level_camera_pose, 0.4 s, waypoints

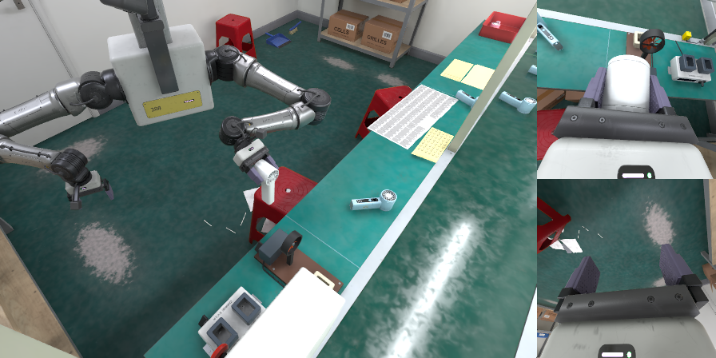R -611 828 634, 0 100 0, -92 0 -39, 94. L -11 690 621, 63 47 -62, -70 -1 -71, 56. Base. Camera 932, 0 75 66, 100 1 0
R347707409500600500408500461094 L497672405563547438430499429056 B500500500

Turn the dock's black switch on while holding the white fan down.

R348707409500600500408500461094 L497672406563547438430500429047 B537424524
